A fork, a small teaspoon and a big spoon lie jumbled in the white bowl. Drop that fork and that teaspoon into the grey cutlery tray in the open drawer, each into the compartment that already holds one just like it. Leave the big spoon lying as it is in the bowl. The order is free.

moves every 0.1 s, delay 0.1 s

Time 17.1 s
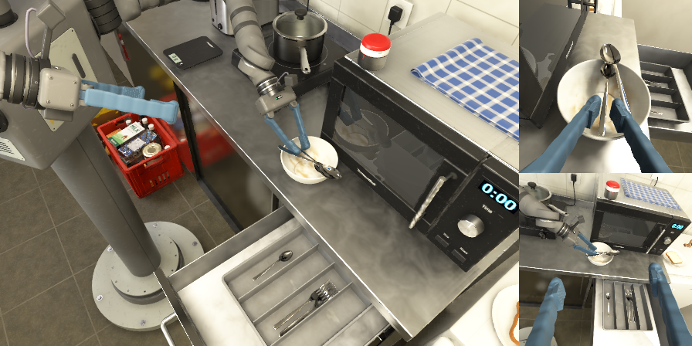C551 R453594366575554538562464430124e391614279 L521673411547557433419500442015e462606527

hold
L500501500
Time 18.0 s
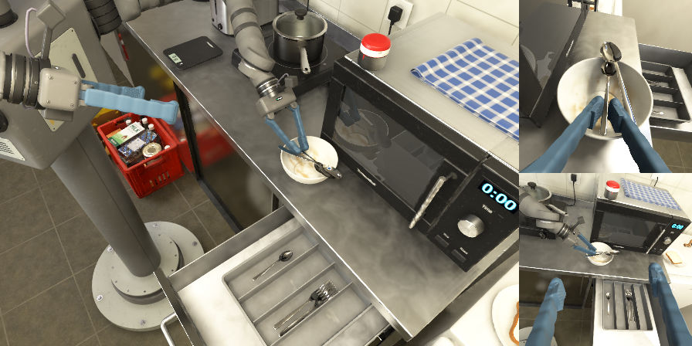C551 R453594366575554538562464430124e391614279 L522674411547557433419500442007e462607527

L500496500504500502500
L500493501507500504500
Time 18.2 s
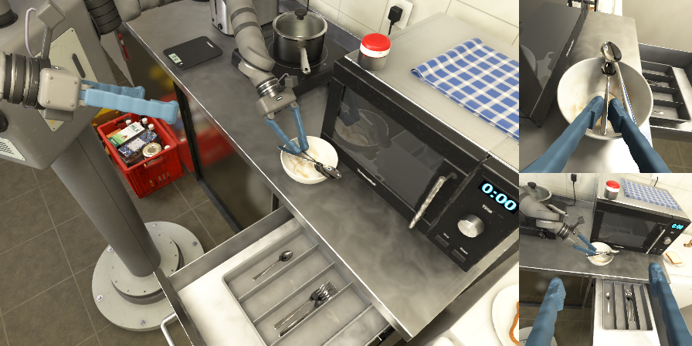C551 R453594366575554538562464430124e391614279 L522674411547558434419500442007e462607527

L501491503509500506500
L501490507510500507500
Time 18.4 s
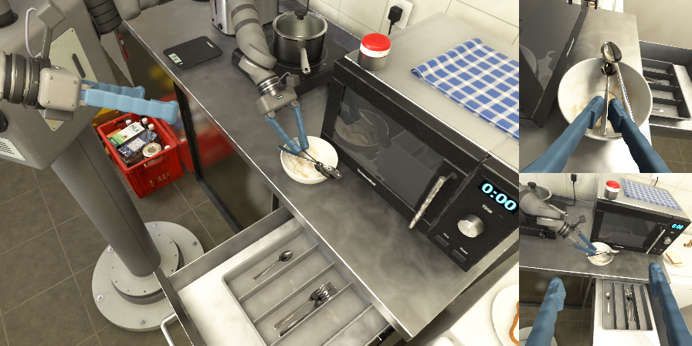C551 R453594366575554538562464430124e391614279 L522672411546562436419500442007e463604526

L502492512509500506500e499474495
L502493516507500505500
